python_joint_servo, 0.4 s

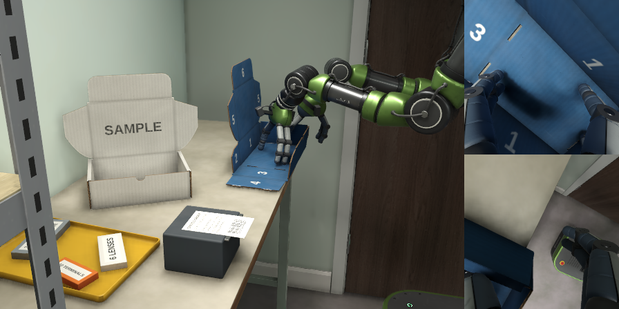R joints -13 0 105 2 -66 156, 524 -142 820, 8 -21 -97, -85 -52 4, 102, tips 0 -78 141, 12 41 147, -12 40 148. L joints -22 17 84 10 -61 141, 613 22 819, 19 17 -97, 59 -81 -3, 119, tips 0 69 145, 12 -67 147, -12 -68 147. Torso joints 616. Base. Camera 371 1319 1279, 25 -91 -33, -96 -27 0
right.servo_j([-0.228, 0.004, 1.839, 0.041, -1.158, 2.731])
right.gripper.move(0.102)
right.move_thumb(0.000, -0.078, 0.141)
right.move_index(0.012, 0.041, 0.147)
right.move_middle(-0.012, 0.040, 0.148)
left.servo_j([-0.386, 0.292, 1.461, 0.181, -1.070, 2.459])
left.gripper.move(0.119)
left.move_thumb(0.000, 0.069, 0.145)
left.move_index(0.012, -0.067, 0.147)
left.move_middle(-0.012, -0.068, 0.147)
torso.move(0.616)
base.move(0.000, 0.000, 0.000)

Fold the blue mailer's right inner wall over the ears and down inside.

right.servo_j([-0.248, 0.029, 1.802, -0.020, -1.169, 2.827])
right.gripper.move(0.085)
right.move_thumb(0.000, -0.066, 0.146)
left.servo_j([-0.368, 0.256, 1.449, 0.240, -0.988, 2.402])
left.gripper.move(0.104)
left.move_thumb(0.000, 0.066, 0.147)
left.move_index(0.012, -0.068, 0.146)
left.move_middle(-0.012, -0.044, 0.151)
torso.move(0.614)
base.move(0.000, 0.000, -0.001)
